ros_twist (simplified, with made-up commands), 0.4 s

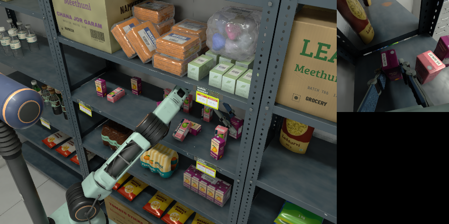R 604 -303 1200, -11 -77 -62, -99 14 0, 34. Base. Camera -366 -681 2021, 65 48 -59, 59 -81 -1

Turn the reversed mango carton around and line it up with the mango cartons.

twist: {linear: {x: 0.010, y: 0.035, z: 0.036}, angular: {x: -0.17, y: 0.03, z: 0.56}}
gripper: {position: 0.032}
cmd_vel: {linear: {x: 0.000, y: 0.000}, angular: {z: 0.000}}
